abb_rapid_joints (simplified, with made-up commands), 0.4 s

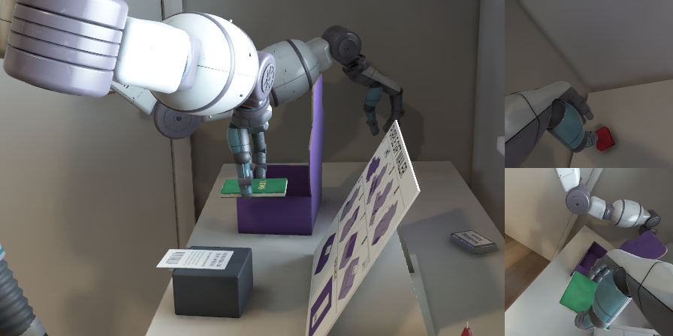R joints 95 42 -100 114 87 -41 -21, 546 14 153, 3 1 -100, 3 100 1, 80, tips 22 8 153, 30 108 155, 6 109 155. L joints 53 21 10 70 2 -76 13, 845 565 127, 0 0 -100, -86 -52 0, 26, tips 21 -34 153, 30 -81 155, 6 -81 154. Torso joints 533. Base. Camera 671 -1273 543, -9 96 -27, 100 8 -4
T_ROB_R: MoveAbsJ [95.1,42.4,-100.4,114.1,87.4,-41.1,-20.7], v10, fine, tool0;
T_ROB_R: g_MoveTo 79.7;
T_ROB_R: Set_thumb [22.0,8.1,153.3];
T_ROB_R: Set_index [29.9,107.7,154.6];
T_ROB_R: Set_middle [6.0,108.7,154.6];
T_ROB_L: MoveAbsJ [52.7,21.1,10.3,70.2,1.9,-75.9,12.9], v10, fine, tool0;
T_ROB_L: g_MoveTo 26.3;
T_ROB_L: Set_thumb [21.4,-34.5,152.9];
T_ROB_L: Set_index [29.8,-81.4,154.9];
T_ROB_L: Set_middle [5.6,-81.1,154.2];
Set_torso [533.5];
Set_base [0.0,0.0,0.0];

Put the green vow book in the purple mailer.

T_ROB_R: MoveAbsJ [94.7,30.2,-99.9,108.0,81.4,-41.3,-9.6], v300, fine, tool0;
T_ROB_R: g_MoveTo 65.1;
T_ROB_R: Set_thumb [22.5,22.6,153.1];
T_ROB_R: Set_index [29.8,97.5,154.5];
T_ROB_R: Set_middle [6.0,102.8,154.2];
T_ROB_L: MoveAbsJ [52.7,21.1,10.4,70.2,1.9,-75.8,12.9], v10, fine, tool0;
T_ROB_L: g_MoveTo 26.6;
T_ROB_L: Set_thumb [21.5,-34.2,153.2];
T_ROB_L: Set_index [29.8,-81.9,154.9];
T_ROB_L: Set_middle [5.6,-81.2,154.2];
